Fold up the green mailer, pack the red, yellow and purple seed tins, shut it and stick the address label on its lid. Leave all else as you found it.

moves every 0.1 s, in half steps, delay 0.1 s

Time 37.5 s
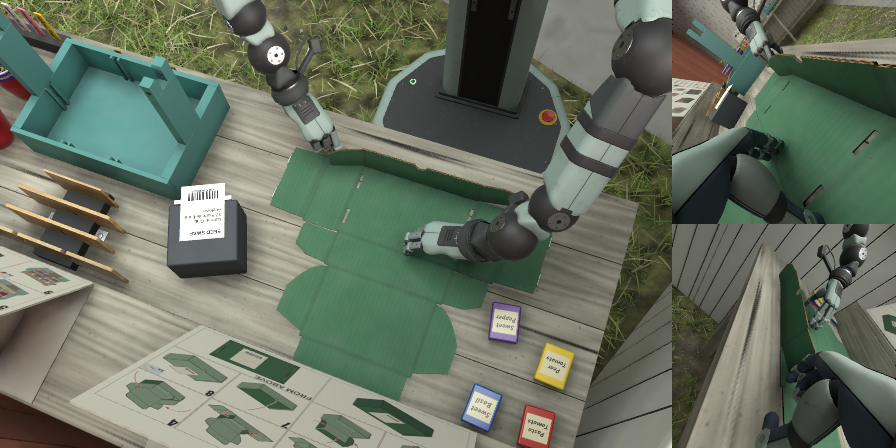C568 R465773397500600500560500420026t513513591i513566591m505537563r492534556e431665448 L516774345498600500594502466081t513507602i518411604m503411605r489410602e577680371

R533488456500484500500
R541492466500482500500 Lt498499500
R550498479500480500500i500502500
R552502489500478500500
R547508499500476500500 Lt499499500
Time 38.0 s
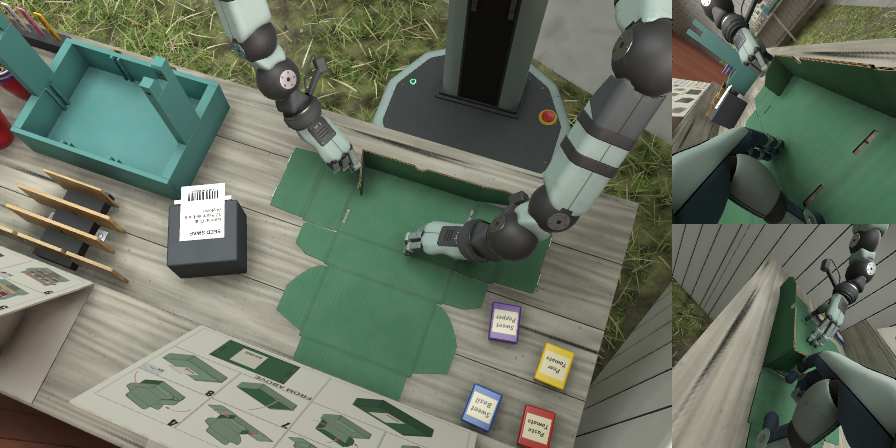C568 R474770387500600500572500430026t513513591i513566591m505537563r492534556e438665438 L516774345498600500594502466081t513507602i518411604m503411605r489410602e577680371

R536510505500476502500 Lm499498501
R502502500500490500500
R467492491500506500500
R446490496500512500500
R441494503500510500500
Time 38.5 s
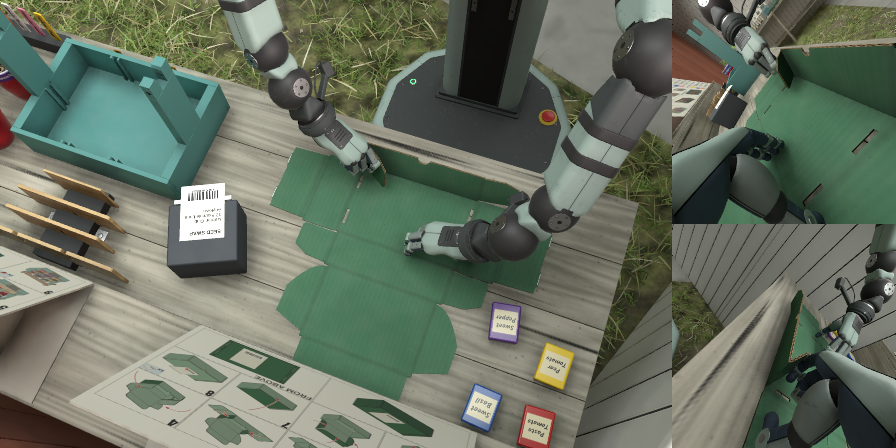C568 R479771386500600500580500440026t513513591i513567591m505537563r492534556e441665435 L517774345498600500594502466081t513507602i518411604m503410605r489410602e577680371

R448502484498506498500i500499500
R456510455497504495500
R457514433495502493500
R455514421495502495500
R460508411495502495500 Lt500499501
